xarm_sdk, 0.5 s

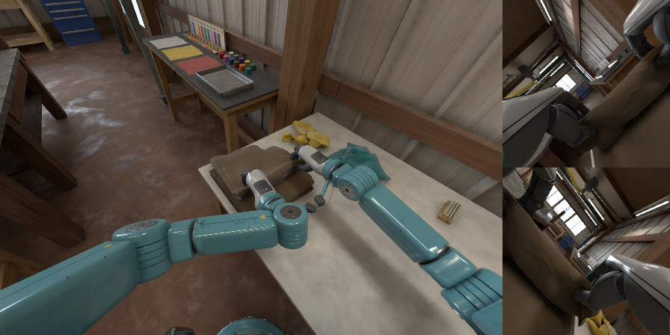R 596 -153 95, 53 21 -82, 67 48 56, 2, tips 21 40 124, 20 59 126, 3 55 125. L 491 -1 96, 45 25 -86, -75 -41 -52, 4, tips 13 -39 123, 23 -57 125, 3 -59 125. Base. Head 0 48. Camera 143 0 573, 67 0 -74, 0 -100 0
right.set_servo_cartesian([595.9, -152.8, 95.3, 145.5, 6.6, 121.2])
right.set_gripper_position(19)
right.move_thumb(21.1, 39.9, 123.5)
right.move_index(20.2, 58.8, 125.5)
right.move_middle(2.9, 55.4, 124.6)
left.set_servo_cartesian([490.7, -1.3, 96.5, -148.8, 0.1, -61.5])
left.set_gripper_position(35)
left.move_thumb(12.6, -39.2, 123.2)
left.move_index(22.8, -57.1, 124.9)
left.move_middle(3.1, -59.1, 125.2)
base.move(0.0, 0.0, 0.0)
head.move(0.0, 48.0)

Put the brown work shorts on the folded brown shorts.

right.set_servo_cartesian([562.3, -176.8, 61.5, 144.9, 5.3, 122.0])
right.set_gripper_position(0)
right.move_thumb(20.4, 72.7, 106.3)
right.move_index(19.7, 33.6, 113.7)
right.move_middle(4.3, 45.9, 119.5)
left.set_servo_cartesian([456.2, -25.1, 61.8, -148.8, 0.1, -62.0])
left.set_gripper_position(0)
left.move_thumb(20.0, -71.9, 106.2)
left.move_index(19.5, -35.2, 114.2)
left.move_middle(4.7, -46.4, 119.0)
base.move(-0.1, 0.0, 0.0)
